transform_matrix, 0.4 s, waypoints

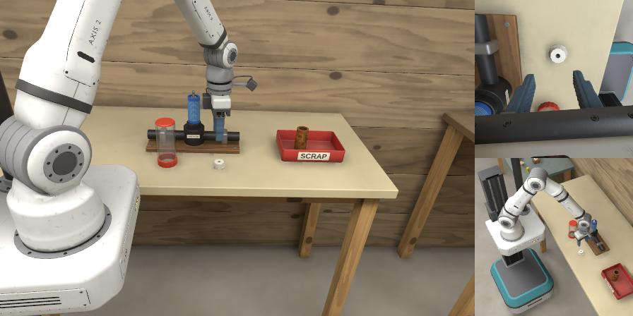R 374 356 114, -1 0 -100, 5 -100 0, 50. Base. Camera 302 -510 552, 13 85 -52, 99 -12 5
matrix: 0.998 0.055 -0.005 0.374 0.055 -0.998 0.004 0.356 -0.005 -0.004 -1.000 0.114; gripper: 0.050
base: 0.000 0.000 0.000

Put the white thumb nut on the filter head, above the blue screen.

matrix: 0.999 0.043 -0.006 0.379 0.043 -0.999 0.004 0.349 -0.006 -0.004 -1.000 0.031
